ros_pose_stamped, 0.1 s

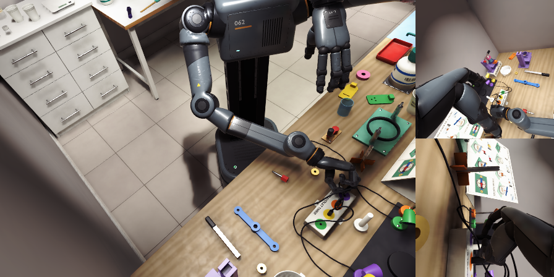R 659 174 65, 80 14 -58, 7 94 33, 0, tips 16 33 108, 25 54 109, 6 45 63, -14 43 56. L 510 47 461, 0 0 -100, -100 0 0, 96, tips 17 13 122, 29 -106 123, 6 -107 125, -18 -107 121. Base. Camera 996 -217 911, -60 -2 -80, 11 99 -12
right_pose: {position: {x: 0.6585, y: 0.1738, z: 0.0649}, orientation: {x: 0.104, y: 0.882, z: 0.134, w: 0.439}}
right_gripper: {position: 0.0001}
right_thumb: {thumb_x: 0.0157, thumb_y: 0.0329, thumb_z: 0.1077}
right_index: {index_x: 0.0246, index_y: 0.0540, index_z: 0.1092}
right_middle: {middle_x: 0.0056, middle_y: 0.0450, middle_z: 0.0632}
right_ring: {ring_x: -0.0136, ring_y: 0.0428, ring_z: 0.0562}
left_pose: {position: {x: 0.5097, y: 0.0468, z: 0.4612}, orientation: {x: -0.707, y: 0.707, z: 0.000, w: 0.000}}
left_gripper: {position: 0.0960}
left_thumb: {thumb_x: 0.0169, thumb_y: 0.0126, thumb_z: 0.1220}
left_index: {index_x: 0.0291, index_y: -0.1060, index_z: 0.1235}
left_middle: {middle_x: 0.0056, middle_y: -0.1069, middle_z: 0.1246}
left_ring: {ring_x: -0.0180, ring_y: -0.1070, ring_z: 0.1210}
base: {forward: 0.0000, left: 0.0000, turn_left: 0.000}

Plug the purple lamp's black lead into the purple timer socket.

right_pose: {position: {x: 0.6587, y: 0.1739, z: 0.0651}, orientation: {x: 0.104, y: 0.882, z: 0.134, w: 0.439}}
right_gripper: {position: 0.0005}
right_thumb: {thumb_x: 0.0181, thumb_y: 0.0384, thumb_z: 0.1053}
right_index: {index_x: 0.0246, index_y: 0.0481, index_z: 0.1058}
right_middle: {middle_x: 0.0056, middle_y: 0.0450, middle_z: 0.0636}
right_ring: {ring_x: -0.0134, ring_y: 0.0424, ring_z: 0.0566}
left_pose: {position: {x: 0.5097, y: 0.0469, z: 0.4611}, orientation: {x: -0.707, y: 0.707, z: 0.000, w: 0.000}}
